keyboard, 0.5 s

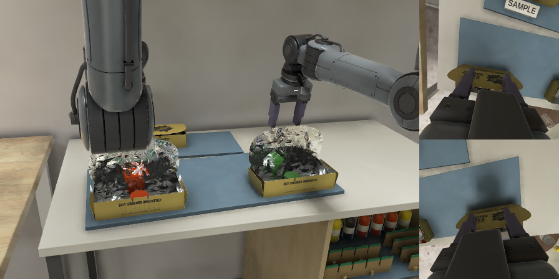R 216 355 969, -5 98 18, 96 0 27, 64. L -183 355 857, -5 98 19, 96 0 27, 64. Base. Camera 1387, 1 39 92, 100 -2 0

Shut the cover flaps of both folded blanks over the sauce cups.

R> d10 f56 s33 k10 l2 L> d9 f57 s33 k10 l3
